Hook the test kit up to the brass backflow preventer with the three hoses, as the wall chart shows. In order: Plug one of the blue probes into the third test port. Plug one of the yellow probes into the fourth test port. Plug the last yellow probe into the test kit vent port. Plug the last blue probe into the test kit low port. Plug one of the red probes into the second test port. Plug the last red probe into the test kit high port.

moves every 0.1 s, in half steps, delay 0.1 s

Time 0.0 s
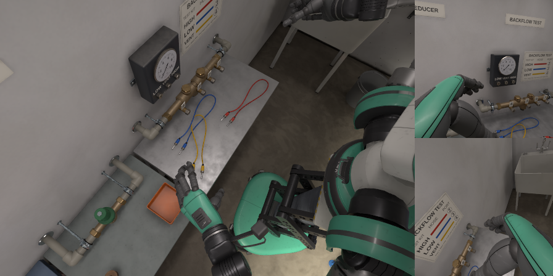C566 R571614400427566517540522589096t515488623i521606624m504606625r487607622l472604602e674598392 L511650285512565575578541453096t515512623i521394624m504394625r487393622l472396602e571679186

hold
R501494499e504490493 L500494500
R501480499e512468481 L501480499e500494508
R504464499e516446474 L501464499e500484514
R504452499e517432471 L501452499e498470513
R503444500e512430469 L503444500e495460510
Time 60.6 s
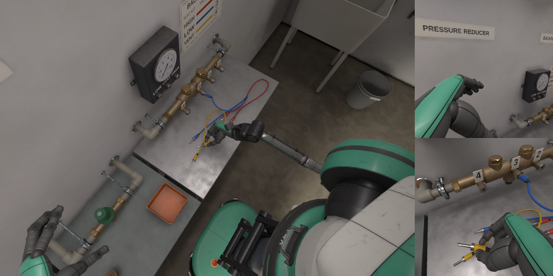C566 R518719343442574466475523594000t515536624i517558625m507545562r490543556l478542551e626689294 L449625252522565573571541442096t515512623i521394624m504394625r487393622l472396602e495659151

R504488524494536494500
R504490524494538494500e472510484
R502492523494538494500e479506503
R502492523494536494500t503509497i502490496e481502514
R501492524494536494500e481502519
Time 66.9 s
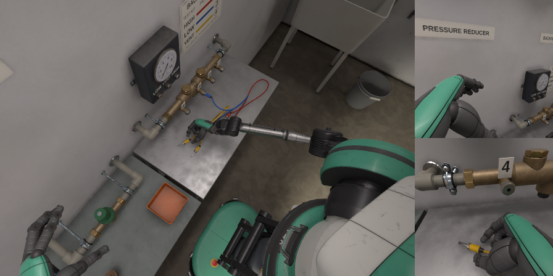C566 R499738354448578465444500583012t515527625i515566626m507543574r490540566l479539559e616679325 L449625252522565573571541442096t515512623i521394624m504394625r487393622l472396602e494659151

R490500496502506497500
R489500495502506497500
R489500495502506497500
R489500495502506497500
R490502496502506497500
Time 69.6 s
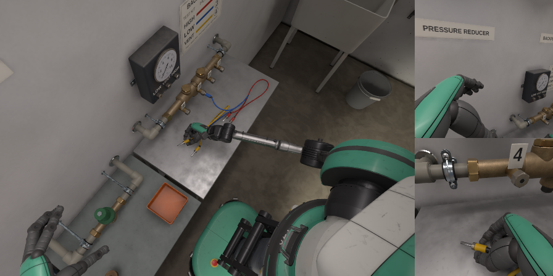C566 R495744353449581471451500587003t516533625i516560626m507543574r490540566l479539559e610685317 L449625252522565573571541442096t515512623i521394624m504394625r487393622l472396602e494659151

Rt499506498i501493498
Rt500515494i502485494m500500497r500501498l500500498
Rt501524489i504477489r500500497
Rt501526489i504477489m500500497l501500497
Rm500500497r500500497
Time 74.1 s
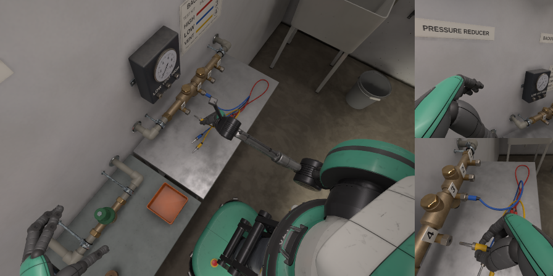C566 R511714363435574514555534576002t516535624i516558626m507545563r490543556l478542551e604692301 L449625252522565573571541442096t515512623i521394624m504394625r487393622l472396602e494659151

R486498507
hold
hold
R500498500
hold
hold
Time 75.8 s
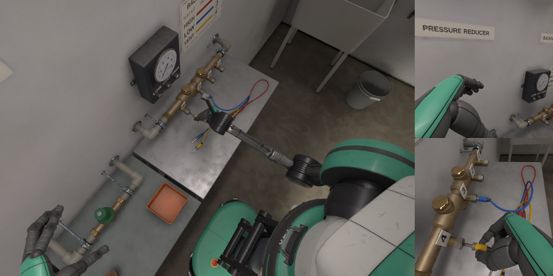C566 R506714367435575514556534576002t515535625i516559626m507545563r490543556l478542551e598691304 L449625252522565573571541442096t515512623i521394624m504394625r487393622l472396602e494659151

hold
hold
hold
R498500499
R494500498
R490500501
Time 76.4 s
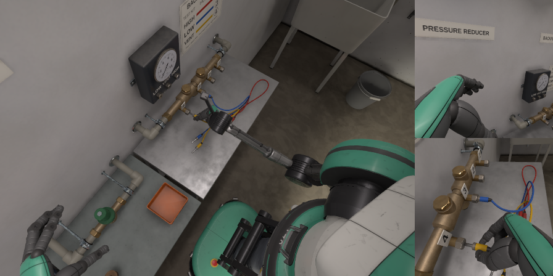C566 R506713367435575514556534576002t514535624i516559626m507545563r490543556l478542551e597691304 L449625252522565573571541442096t515512623i521394624m504394625r487393622l472396602e494659151

R488500504t502512496i503485495
R486498503t502514495i503483493e493494515
R486498503t503516494i504480492e497492519
Rt503518493i504478491e499494513
Rt503520492i504475489
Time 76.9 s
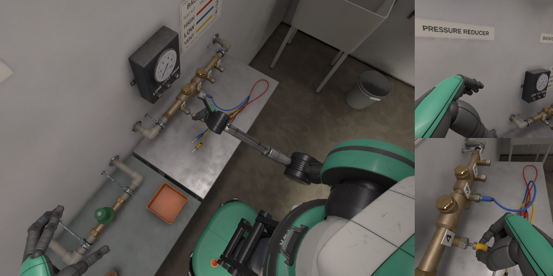C566 R504714368435575514556534576001t515537624i518560626m507545563r490543556l478542551e596690306 L449625252522565573571541442096t515512623i521394624m504394625r487393622l472396602e494659151

Rt503522491i500473487
Rt504522491i496474487
R498500496500500500500t507522491i502474488
R500500496t506517494i503480492
R502500497t503506498i502493498
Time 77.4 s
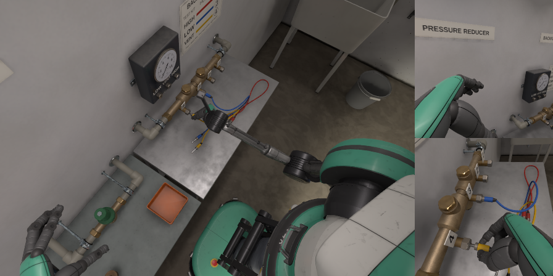C566 R503713368435574515556534576000t511537624i516559626m507545563r490543556l478542551e596689307 L449625252522565573571541442096t515512623i521394624m504394625r487393622l472396602e494659151

Rt501500500i501500500
R504500498t500499500i500501500
R504500498t500498500i500501500
R512502493500496500500t500497500i500501500
R518504487502494501500t500497500i500502499
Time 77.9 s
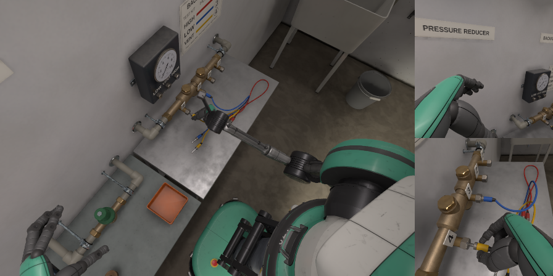C566 R503713368435574514556534576004t512535624i517563626m507545563r490543556l478542551e597690306 L449625252522565573571541442096t515512623i521394624m504394625r487393622l472396602e495659151

R521502485502494504500i500502499
R520502487502494504500i500502499
R514502493i500501500
Rt502499500i500499500m500499504r500499502l500499501
R500500500t502498500i499499500m500499506r500498506l501497503
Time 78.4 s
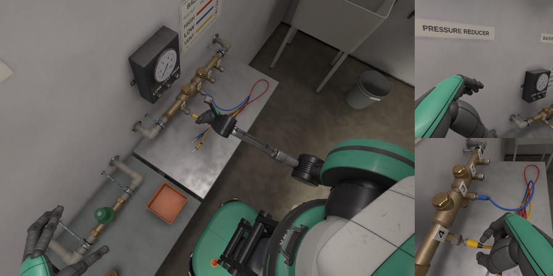C566 R508714365433573513551534579008t512532624i517565625m507545563r490543556l478542551e603691304 L449625252522565573571541442096t515512623i521394624m504394625r487393622l472396602e495659151

Rt503498500r500498504l500498504
Rt502502501i499498500m499499508r500498508l501498508
Rt502504501i500496500r500499506
Ri500495500
Rt500505500i500495500
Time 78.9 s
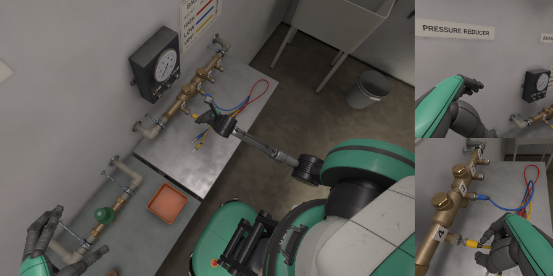C566 R508714365433573513551534579004t515533625i516562626m506543573r490540565l479539559e603691304 L449625252522565573571541442096t515512623i521394624m504394625r487393622l472396602e495659151

Rt500506500i500495500
Rt500506500i500500499
Rt500506500i500501500
Rt500506498i501493498
Rt502514494i503483495m500500498r500500498l500501498
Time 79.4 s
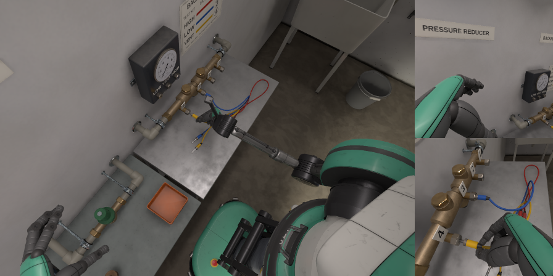C566 R508714365433573513551534579000t515540625i516561626m506544574r490540566l479539560e603691304 L449625252522565573571541442096t515512623i521394624m504394625r487393622l472396602e495659151

Rt503521490i505474490m500500497r500500497l501500497
Rt503524489i505473489
Ri505475489m500500497r500500497l501500497
Rm501500497r500500497
Rt501517493i503482492m501500497l500500498
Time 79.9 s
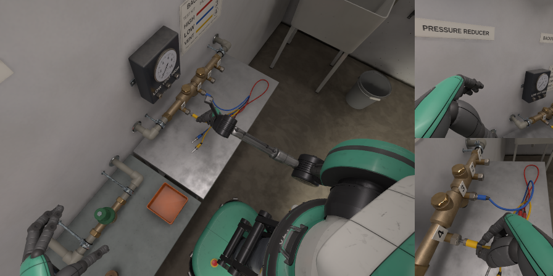C566 R508714365433573513552534579000t516540624i516557626m506544570r490540562l479539556e603691304 L449625252522565573571541442096t515512623i521394624m504394625r487393622l472396602e495659151

Rt500511496i502488496m500500497r500500497l500500498
R493498503m500500497l500501498
R490498505m500500497r500501497l500501498
R483498508t501512496i502485495m500500497l500501498
R477500514t502515495i503483494m500500497r500501498l500501498
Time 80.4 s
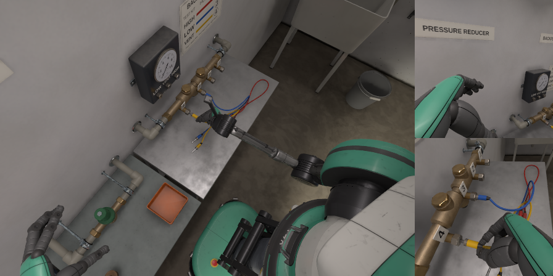C566 R507714365433573513552534579000t514540624i516558626m507544566r490541558l479540553e602690305 L449625252522565573571541442096t515512623i521394624m504394625r487393622l472396602e495659151

R471498515t503517493i503480492m500501498
R470498517t504519492i504478491m500501498r499501499l500501499
R471500515t505521491i505476490
R478500512t505523490i505474488r499501499
R486498508r500501499e499498509
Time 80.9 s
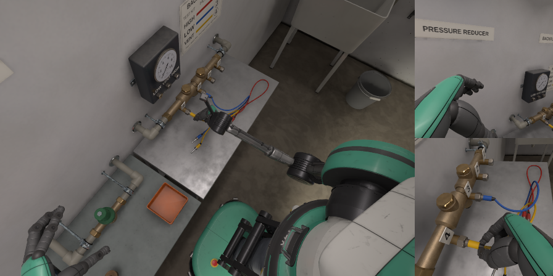C566 R504714367434574512552534578000t512541624i516558626m507545563r490542556l478542551e598690306 L450625252522565573570541442096t515512623i521394624m504394625r487393622l472396602e495659151

R494498501
R501498498
R505498496
hold
hold
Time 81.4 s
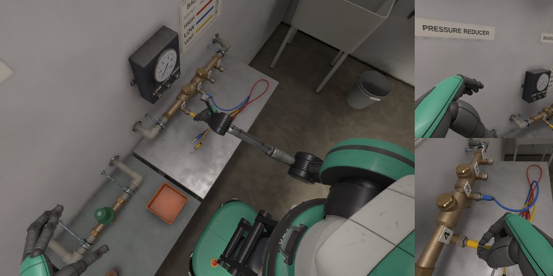C566 R505714367433573513552534579000t514541624i516557626m507545563r490543556l478542551e601690306 L448625252522565573571541442096t515512623i521394624m504394625r487393622l472396602e494659151

Rt503521491i504477490
R501498498t502514495i503483494
Rt502510497i502487496
Rt501505498i501492497m500500502r500500502l500499501
Rt500495500i499501499m500500504r500499503l501498505
Rt500488500i499508499m500499510r500498508
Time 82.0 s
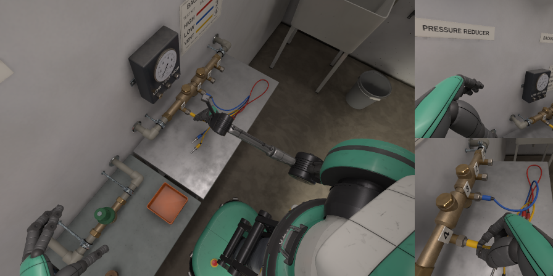C566 R505714367433573513551534579000t515539624i516558626m507545564r490542557l478541551e601690306 L449625252522565573571541442096t515512623i521394624m504394625r487393622l472396602e494659151

Rt500488500i499509499m500499506r500499505l501498507
Ri499508499
Ri499503500m499500502r500500502
Rt500499500r500500502
Rr500500502
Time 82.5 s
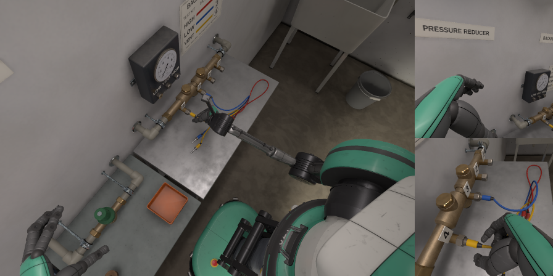C566 R505714366433573513551534579013t515527624i515567625m506544571r490541563l479539559e601690306 L449625252522565573571541442096t515512623i521394624m504394625r487393622l472396602e494659151

R502498501i500499500m500500502r500500502
hold
Rr500499501
Rm500500501
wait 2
R506490499
R514482497
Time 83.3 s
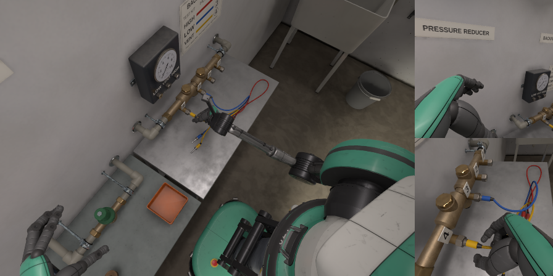C566 R506714366433573513551534579013t515527624i515567625m506543574r490540566l479539559e601690306 L449625252522565573571541442096t515512623i521394624m504394625r487393622l472396602e494659151

R527476491500498500500
R537474486
R542478482502492501500
R540486478504486500500e557496496
R529502476506478502500e562492499
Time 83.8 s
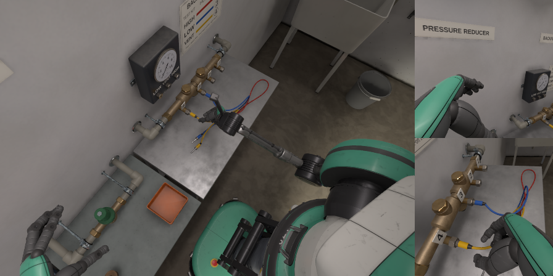C566 R514708363432573510548533581013t515527624i515567625m506543574r490540566l479539559e611690304 L449625252522565573571541442096t515512623i521394624m504394625r487393622l472396602e494659151

R519514481506472502500e558488502
R510520485509468501500e553486506
R503522488509466501500e549482512
R498526489509464501500e543482518
R496528491509464501500e539480520
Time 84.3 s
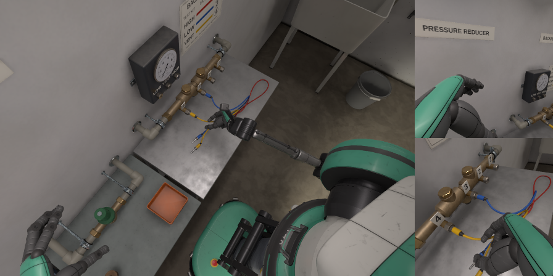C566 R517712358431572497524527593013t515527624i515567625m506543574r490540566l479539559e625686306 L449625252522565573571541442096t515512623i521394624m504394625r487393622l472396602e495659151

R498530489509464501500e535480523
R495528490511464502500e530476527
R494530491511464502500
R494530491509464501500
R494532491508464503500
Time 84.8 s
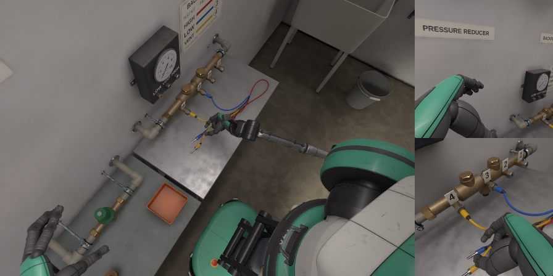C566 R516720355434572481492517598013t515527624i515567625m506543574r490540566l479539559e632680313 L449625252522565573571541442096t515512623i521394624m504394625r487393622l472396602e495659151

R494532491508464503500
R493532493509464501500
R492532495509464501500i500499500
R492530495509464501500
R493530493509464501500
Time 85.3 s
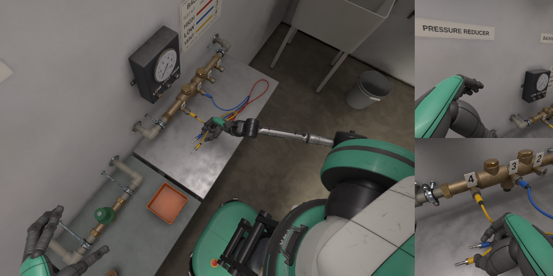C566 R514729352441574467460509591013t515527624i515567625m506543574r490540566l479539559e633672325 L449625252522565573571541442096t515512623i521394624m504394625r487393622l472396602e495659151

R492528495509464501500
R495526497509466501500
R496524500509470501500
R497522501506476502500
R498518499504482500500
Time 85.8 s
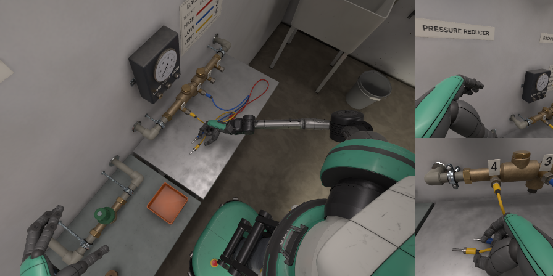C566 R512736351452577458434501576013t515527624i515566625m506543574r490540566l479539559e626662339 L449625252522565573571541442096t515512623i521394624m504394625r487393622l472396602e495659151

R500512500503490499500
R500506500
R499502497498498499500m500501501
R499500497
hold
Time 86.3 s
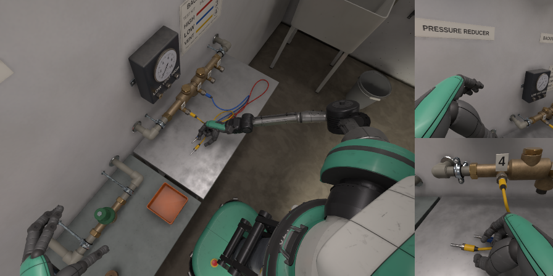C566 R512738351455578456430500571013t515527624i515566625m506544574r490540566l479539559e624660342 L449625252522565573571541442096t515512623i521394624m504394625r487393622l472396602e495659151

R498500499
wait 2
R498500496500498500500
R494500494500496500500m500500499
R493502493500496500500m500499499
R493502493500496500500
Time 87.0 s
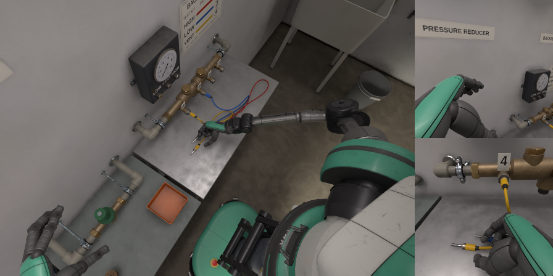C566 R512738350456578455428500570013t515527624i515566625m506544574r490540566l479539559e623659342 L449625252522565573571541442096t515512623i521394624m504394625r487393622l472396602e495659151

R491502492498494499500e482488513
R491502492498494499500e480486516
R490500494501494498500e484490511
R491502492501494498500
R491500492500494500500
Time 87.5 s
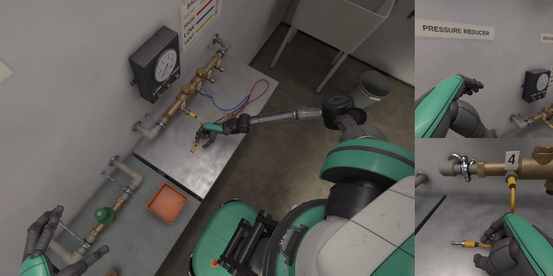C566 R510739348458578453425500567012t515527624i515566625m506543574r490540566l479539559e619657345 L449625252522565573571541442096t515512623i521394624m504394625r487393622l472396602e495659151

R492502490500494500500
R491502492501494498500
R491502492m499500501
R494504491498496499500
R495506492
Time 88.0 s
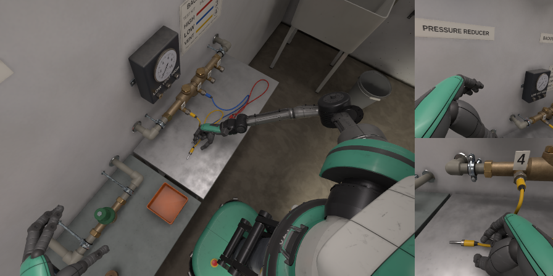C566 R508740347460578452423500564012t515527624i515566625m506543574r490540566l479539559e616657345 L449625252522565573571541442096t515512623i521394624m504394625r487393622l472396602e495659151

R495508497
R498510496501498498500e492502502
R501512498
R500510500m501500499
R500510500
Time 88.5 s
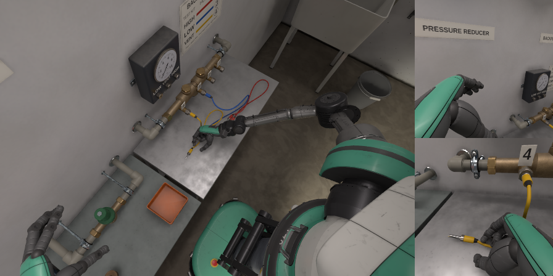C566 R507742346461579452422500563012t515527624i515566625m506543575r490540566l479539559e614658345 L449625252522565573571541442096t515512623i521394624m504394625r487393622l472396602e494659151

R498512499
R499512497i499501500
R501512498
R501500498i499502501
hold
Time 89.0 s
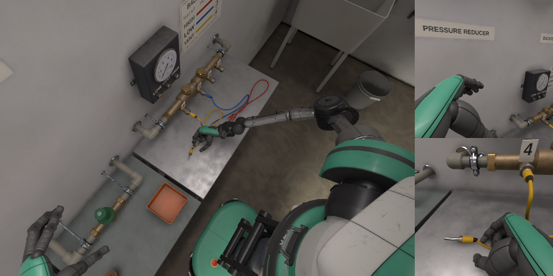C566 R507744346461578452422500563012t516527624i515565625m507543574r490540566l479539559e614659345 L449625252522565573571541442096t515512623i521394624m504394625r487393622l472396602e494659151

R500500500
Ri500502500
Rr500501501
hold
hold
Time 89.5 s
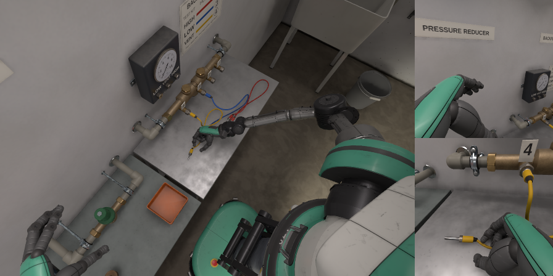C566 R507743346461578452422500563013t515527624i515566625m507543574r490540566l479539559e614659345 L449625252522565573571541442096t515512623i521394624m504394625r487393622l472396602e494659151

hold
hold
hold
Rr500499500
Ri499501500
Rr500499499
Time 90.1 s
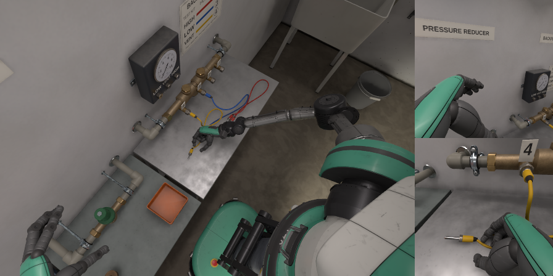C566 R507743346461579452422500563013t515527624i515567625m507543574r490540567l479539559e614659345 L449625252522565573571541442096t515512623i521394624m504394625r487393622l472396602e494659151

hold
hold
hold
R500496500
R498492499
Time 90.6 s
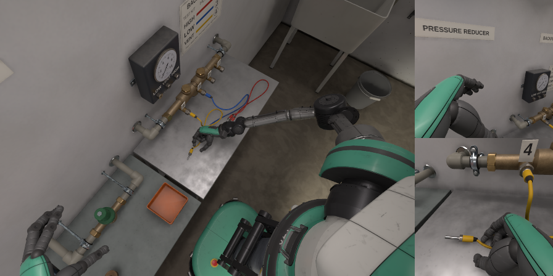C566 R507743346461579452422500563013t515527624i515567625m507543574r490540566l479539559e614659345 L449625252522565573571541442096t515512623i521394624m504394625r487393622l472396602e494659151

R494488501r499501500
R489486502
R483490504500498500500
R478494500500494500500i500499500
R475496494499484502500
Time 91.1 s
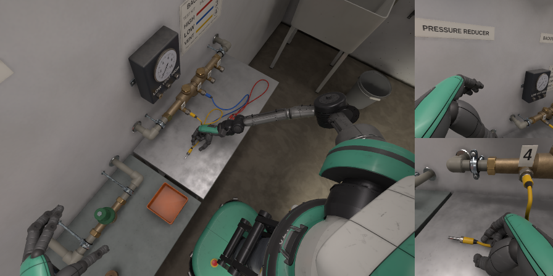C566 R505741346462578451422500562013t515527624i515567625m507543574r489540566l479539559e613659345 L449625252522565573571541442096t515512623i521394624m504394625r487393622l472396602e494659151

R479500489497476501500r501500500
R480500483497470501500
R481500481499470502500
R486500484499476502500
R492500490499482502500
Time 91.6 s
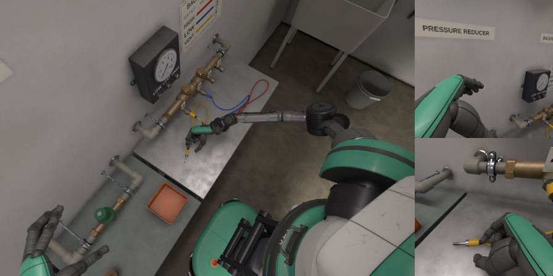C566 R500741342473577442410500543013t515527624i515566625m507543574r490540566l479539559e607667340 L449625252522565573571541442096t515512623i521394624m504394625r487393622l472396602e494659151

R496500495
Rl500501500
hold
Rr499500500l500501501
hold
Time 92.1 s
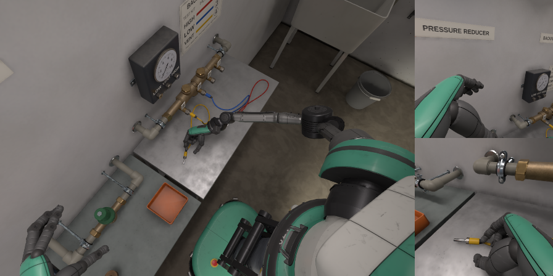C566 R499741341476576440407500538013t515527624i515566625m507543574r490540566l479539559e605667340 L449625252522565573571541442096t515512623i521394624m504394625r487393622l472396602e494659151

hold
Rl501500500
Rr500499500
R500498500
R500496500r501500500
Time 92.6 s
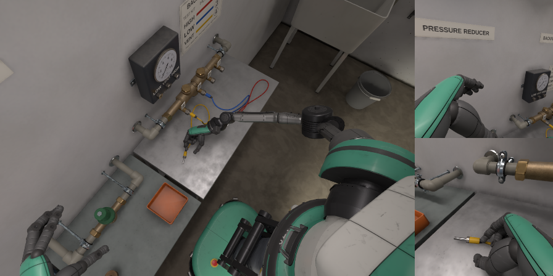C566 R499741341476577440408500538013t515527624i515566625m507543574r490540566l479540560e605667340 L449625252522565573571541442096t515512623i521394624m504394625r487393622l472396602e494659151

R500492500501502498500
R503488499504508498500
R507488497505514496500
R509490496508520495500
R509490494508524495500
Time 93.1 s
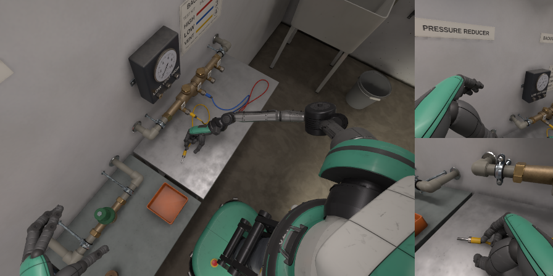C566 R500739341473579444411501545013t515527624i515566625m507543574r491540566l479540560e609662343 L449625252522565573571541442096t515512623i521394624m504394625r487393622l472396602e494659151

R509490494507522497500
R505492492504518498500
R504494493504516498500
R503496495504516498500
R504496498506512499500
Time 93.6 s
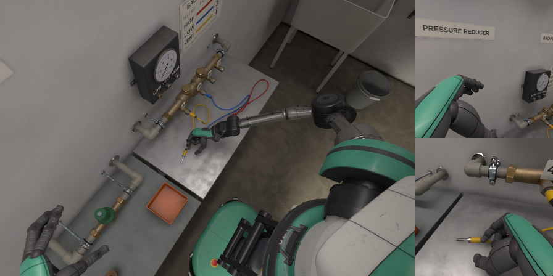C566 R501737340466582454420501560013t515527624i515566625m507543574r491540566l479540560e614661344 L449625252522565573571541442096t515512623i521394624m504394625r487393622l472396602e494659151

R502496501503508499500e515520484
R501498503
hold
hold
R496502500500494500500
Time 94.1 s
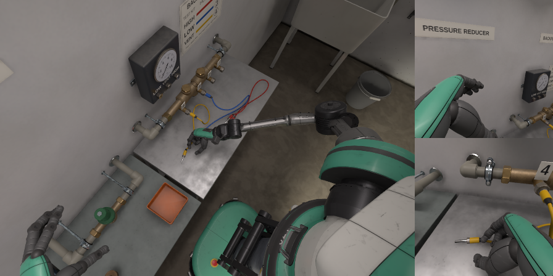C566 R502737340465583457423500564013t515527624i515566625m507543574r491540566l479540560e616663342 L449625252522565573571541442096t515512623i521394624m504394625r487393622l472396602e494659151

R489504498500488500500
R479506499501480498500
R472508499501474498500
R467508503503472499500
R468508501503474499500
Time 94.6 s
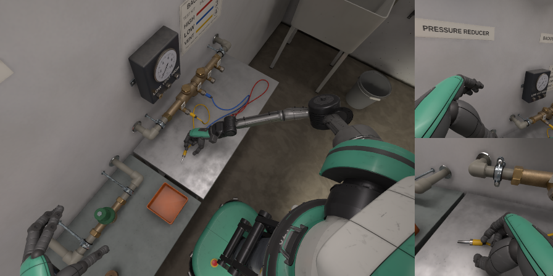C566 R497738339473584452414500550013t515527624i515566625m507543574r491540566l479540560e605658346 L449625252522565573571541442096t515512623i521394624m504394625r487393622l472396602e494659151

R475506498501478498500
R485502498500484500500
R494500498
hold
hold
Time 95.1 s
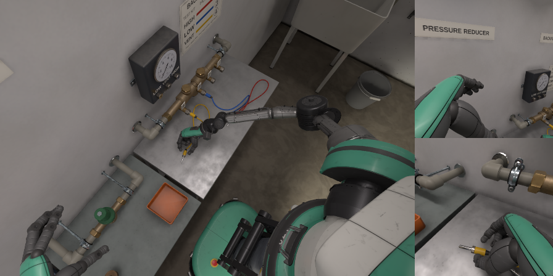C566 R493740339480584450407500538013t515527624i515566625m507543574r491540566l479540560e599661344 L449625252522565573571541442096t515512623i521394624m504394625r487393622l472396602e494659151

hold
R500502500
R499504502
R499508502
R500510500
R500510500
